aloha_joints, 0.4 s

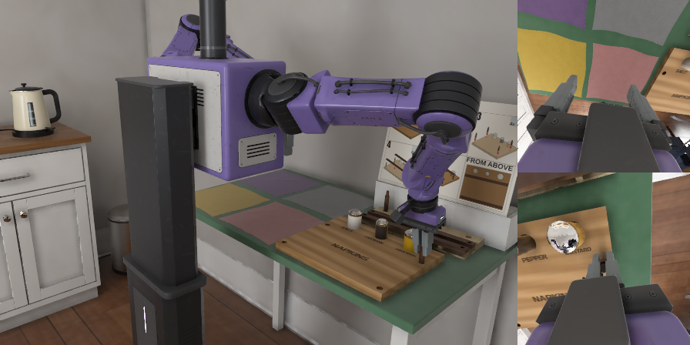R joints 129 77 16 119 -99 -53 60, 412 -378 63, 22 -1 -98, 2 -100 1, 12. L joints 132 40 41 122 -51 -70 82, 416 172 213, 1 0 -100, 1 -100 0, 94. Torso joints 826. Base. Camera -561 -871 567, 62 72 -29, 76 -65 1
[2.312, 0.699, 0.707, 2.130, -0.894, -1.214, 1.433, 1.00, 2.246, 1.348, 0.274, 2.070, -1.723, -0.928, 1.041, 0.13, 0.826, 0.000, 0.000, 0.000]

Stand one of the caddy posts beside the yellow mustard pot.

[2.308, 0.693, 0.711, 2.121, -0.888, -1.217, 1.431, 1.00, 2.225, 1.333, 0.278, 2.053, -1.709, -0.901, 1.023, 0.00, 0.825, 0.000, 0.000, 0.000]
